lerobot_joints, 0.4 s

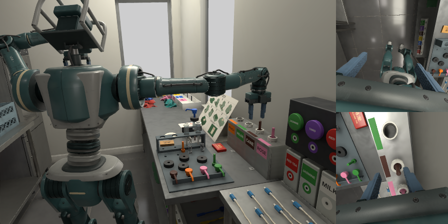R joints 88 94 -86 47 89 -92 -62, 242 -771 252, 0 0 -100, 26 -97 0, 52. L joints 142 41 -102 111 135 -98 70, 322 144 487, 0 0 -100, 0 -100 0, 110. Torso joints 474. Base. Camera -817 -430 595, 96 9 -28, 8 -100 -5
{"right_j1.pos": 88.3, "right_j2.pos": 93.7, "right_j3.pos": -85.9, "right_j4.pos": 47.1, "right_j5.pos": 88.6, "right_j6.pos": -91.9, "right_j7.pos": -61.7, "right_grip.pos": 47, "left_j1.pos": 142.1, "left_j2.pos": 40.6, "left_j3.pos": -101.9, "left_j4.pos": 111.4, "left_j5.pos": 134.5, "left_j6.pos": -97.6, "left_j7.pos": 69.6, "left_grip.pos": 100, "t1.pos": 474.0, "forward.pos": 0.0, "left.pos": 0.0, "turn_left.pos": 0.0}

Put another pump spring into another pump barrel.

{"right_j1.pos": 95.1, "right_j2.pos": 100.9, "right_j3.pos": -92.7, "right_j4.pos": 69.9, "right_j5.pos": 88.6, "right_j6.pos": -91.9, "right_j7.pos": -46.1, "right_grip.pos": 47, "left_j1.pos": 142.0, "left_j2.pos": 40.7, "left_j3.pos": -101.9, "left_j4.pos": 111.5, "left_j5.pos": 134.5, "left_j6.pos": -97.6, "left_j7.pos": 69.6, "left_grip.pos": 100, "t1.pos": 474.0, "forward.pos": -0.2, "left.pos": -0.1, "turn_left.pos": 0.0}
